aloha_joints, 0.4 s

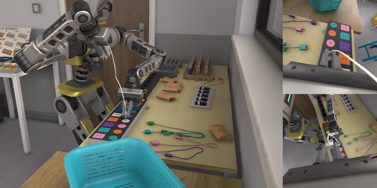R joints 84 78 -48 95 -45 111 -57, 339 -327 1103, -7 64 -76, 99 11 0, 22. L joints 70 -3 -93 86 -125 41 21, 383 -248 818, 17 -71 -68, -97 -23 0, 10. Torso joints 330. Base. Camera 981 -1195 1320, -45 82 -34, 88 48 0
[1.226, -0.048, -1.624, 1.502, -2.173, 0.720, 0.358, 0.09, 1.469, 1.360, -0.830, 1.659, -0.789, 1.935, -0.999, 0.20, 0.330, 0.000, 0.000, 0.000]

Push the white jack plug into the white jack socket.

[1.216, -0.049, -1.629, 1.494, -2.180, 0.713, 0.355, 0.00, 1.469, 1.359, -0.830, 1.658, -0.789, 1.935, -1.000, 0.00, 0.330, 0.000, 0.000, 0.000]
